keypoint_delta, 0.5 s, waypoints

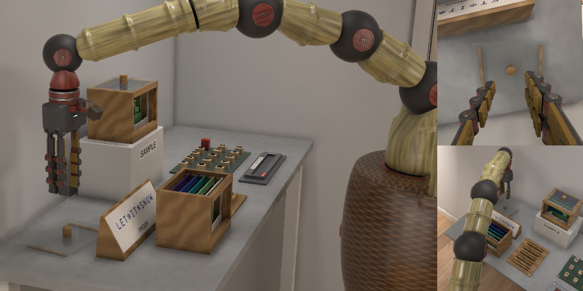R -311 525 1467, 0 100 1, -44 0 -90, 44. Base. Camera 663, 1 28 96, 100 -3 0

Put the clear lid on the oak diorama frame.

R499607500500500499499499500 B500500500
